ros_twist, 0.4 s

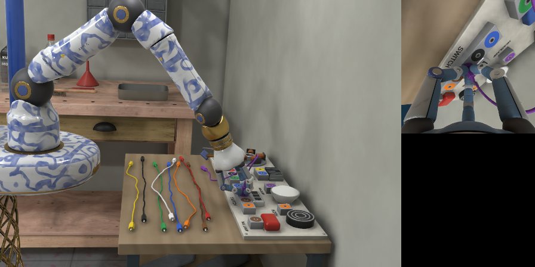R 653 20 45, 42 15 -89, 82 36 45, 5, tips 0 -8 141, 9 7 145, -10 7 145. Base. Camera 665 -1264 562, -10 96 -27, 99 13 6

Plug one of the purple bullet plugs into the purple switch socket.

twist: {linear: {x: -0.002, y: -0.001, z: 0.014}, angular: {x: 0.00, y: 0.00, z: 0.00}}
gripper: {position: 0.020}
thumb: {thumb_x: 0.000, thumb_y: -0.012, thumb_z: 0.011}
index: {index_x: 0.019, index_y: 0.003, index_z: 0.022}
middle: {middle_x: -0.019, middle_y: 0.007, middle_z: 0.025}
cmd_vel: {linear: {x: 0.000, y: 0.000}, angular: {z: 0.000}}
